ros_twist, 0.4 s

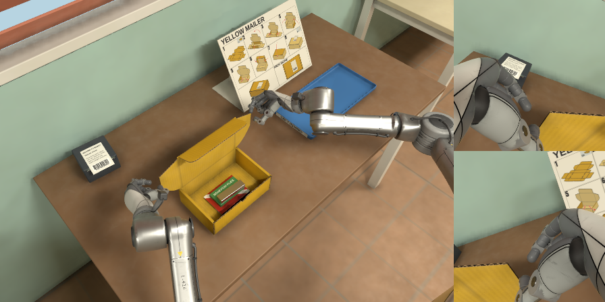R 841 -203 958, 30 76 -58, 92 -38 -2, 10, tips 16 32 123, 18 69 124, 7 47 80, -11 43 72. L 844 194 960, 30 -76 -58, -93 -37 1, 11, tips 16 -31 123, 18 -69 124, 7 -47 81, -11 -44 71. Base. Camera 263 456 1901, 44 -42 -79, -69 -73 0

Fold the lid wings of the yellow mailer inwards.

right_twist: {linear: {x: -0.004, y: 0.067, z: -0.001}, angular: {x: 0.00, y: -0.08, z: 0.00}}
right_gripper: {position: 0.010}
right_thumb: {thumb_x: 0.000, thumb_y: 0.000, thumb_z: 0.000}
right_index: {index_x: 0.000, index_y: 0.000, index_z: 0.000}
right_middle: {middle_x: 0.000, middle_y: 0.000, middle_z: 0.000}
right_ring: {ring_x: 0.000, ring_y: 0.000, ring_z: 0.000}
left_twist: {linear: {x: -0.004, y: -0.070, z: -0.001}, angular: {x: -0.02, y: -0.05, z: 0.00}}
left_gripper: {position: 0.011}
left_thumb: {thumb_x: 0.000, thumb_y: 0.000, thumb_z: 0.000}
left_index: {index_x: 0.000, index_y: 0.000, index_z: 0.000}
left_middle: {middle_x: 0.000, middle_y: 0.000, middle_z: 0.000}
left_ring: {ring_x: 0.000, ring_y: 0.000, ring_z: 0.000}
cmd_vel: {linear: {x: 0.000, y: 0.000}, angular: {z: 0.000}}
